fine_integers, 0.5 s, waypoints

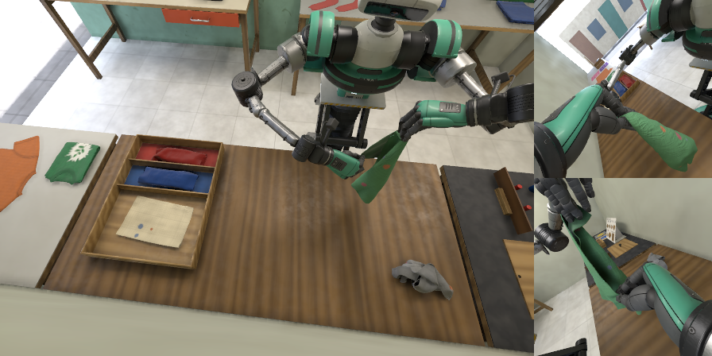R 419 -27 299, -60 61 -52, 71 71 1, 0, tips 15 43 124, 21 51 126, 2 47 125, -12 47 122, -27 49 109. L 424 40 458, -6 -22 -97, 28 93 -23, 0, tips 13 -40 125, 21 -47 125, 6 -49 126, -12 -47 122, -27 -48 110. Base. Camera 889 -288 962, -47 -5 -88, -12 99 1
41894,-2740,29945,-8216,-19948,-4740,0,1474,4259,12436,2112,5056,12570,235,4687,12458,-1247,4696,12159,-2722,4905,10933,42422,4036,45808,-4500,-30636,3568,0,1323,-4024,12459,2104,-4714,12460,558,-4908,12588,-1221,-4678,12203,-2710,-4850,10952,0,0,0

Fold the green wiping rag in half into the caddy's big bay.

42769,-6075,32401,-9713,-21515,-5044,2,1933,7469,10733,1895,3021,11664,472,3900,11996,-1246,4747,12160,-2704,4955,10929,43160,4765,45860,-932,-31090,4225,0,1919,-7344,10736,1887,-3055,11616,487,-3796,12006,-1221,-4671,12203,-2709,-4845,10952,0,-5,0
